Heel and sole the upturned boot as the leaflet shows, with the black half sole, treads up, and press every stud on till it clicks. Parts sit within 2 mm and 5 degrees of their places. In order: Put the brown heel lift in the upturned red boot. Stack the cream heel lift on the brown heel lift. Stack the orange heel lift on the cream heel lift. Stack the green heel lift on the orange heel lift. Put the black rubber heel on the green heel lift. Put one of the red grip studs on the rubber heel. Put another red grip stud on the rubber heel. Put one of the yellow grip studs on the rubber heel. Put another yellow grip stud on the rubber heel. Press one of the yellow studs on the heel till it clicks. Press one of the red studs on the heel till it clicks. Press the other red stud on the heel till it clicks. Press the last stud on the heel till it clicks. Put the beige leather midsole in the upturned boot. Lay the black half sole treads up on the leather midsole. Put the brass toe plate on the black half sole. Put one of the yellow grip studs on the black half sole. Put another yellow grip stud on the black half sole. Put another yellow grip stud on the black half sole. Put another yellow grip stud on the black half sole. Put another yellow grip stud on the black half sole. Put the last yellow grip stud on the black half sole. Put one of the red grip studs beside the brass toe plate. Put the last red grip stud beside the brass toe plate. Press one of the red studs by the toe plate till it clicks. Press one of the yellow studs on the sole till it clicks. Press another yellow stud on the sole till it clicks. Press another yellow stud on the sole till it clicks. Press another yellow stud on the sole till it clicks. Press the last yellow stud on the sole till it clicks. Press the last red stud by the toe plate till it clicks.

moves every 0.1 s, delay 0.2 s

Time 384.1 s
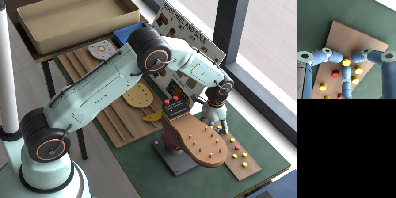C545 R561783485500600500594500535018t500483632i515509632m485509632e500664458

Rt500499500i499500500m500499500
Rt500501498i497498497m503498497
Rt500504497i493497495m507496495
Rt500506496i492496494m508496494
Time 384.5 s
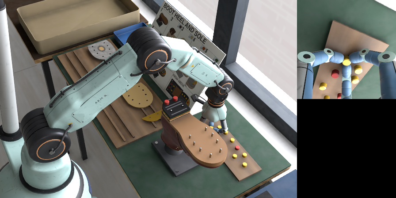C545 R561783485500600500594500535013t500485632i513507633m487507633e500664458

Ri493496496
Rt500505498m507496496
hold
hold
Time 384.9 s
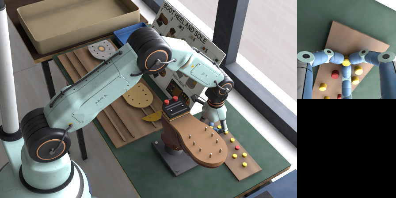C545 R561784485500600500594500535011t500486631i512507631m488507631e501664458

R500491500
R500480499
R500465498
R498453497500501500500
R496445495500502500500
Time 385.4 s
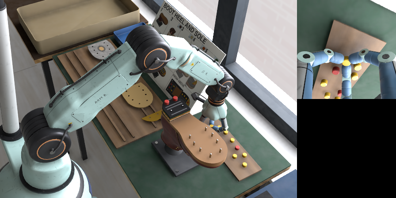C545 R561780485500600500594500535011t500486632i512507631m488507631e499662458

R494441493500502500500
R490440491500502501500
R485442489500502501500
R479445486499502501500
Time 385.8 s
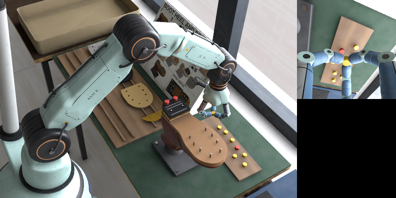C545 R560757483501600500594499533011t500486632i512507631m488507631e491649453

R473448484499502501500
R467457481500502501500
R461467479500502501500
R459481479
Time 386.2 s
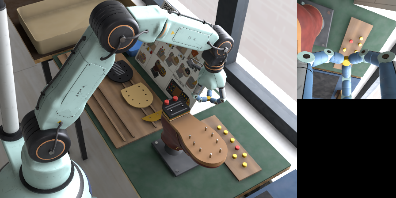C545 R551733477501600500595499530011t500486632i512507631m488507631e477635446

R461495482499502501500
R470506486
R481511491
R492508496
